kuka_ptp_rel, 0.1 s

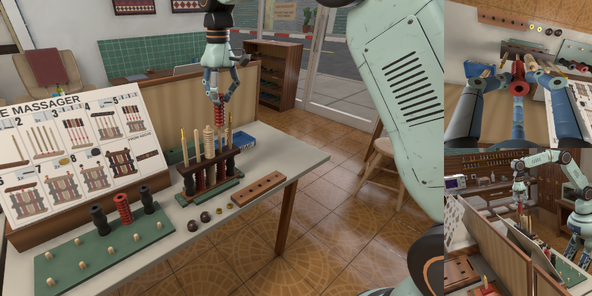R joints 5 24 67 2 81 -76, 549 -45 1136, -1 1 -100, 34 94 1, 27, tips 0 -20 146, 19 11 146, -19 12 146. Torso joints 268. Base. Camera 31 322 1360, 69 -50 -53, -59 -80 -2

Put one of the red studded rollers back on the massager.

PTP_REL {A1 -0.09, A2 0.13, A3 1.99, A4 0.00, A5 -2.11, A6 0.03}
GRIP(12.6)
